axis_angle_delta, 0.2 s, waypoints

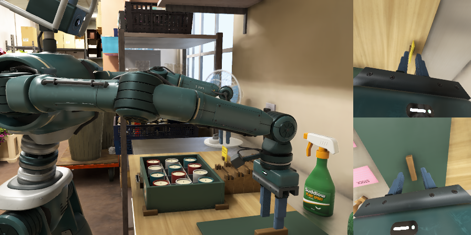R 629 -263 76, 0 0 -100, -27 96 0, 45. L 604 373 95, 0 0 -100, 98 21 0, 19. Base. Camera 430 -898 407, -3 99 -16, 100 3 1

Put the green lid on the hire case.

right position: 0.0 -0.1 -0.4; rotation: -0.35 -0.83 0.44 0.2
left position: 0.0 0.0 0.0
base: 0.0 0.0 0.0
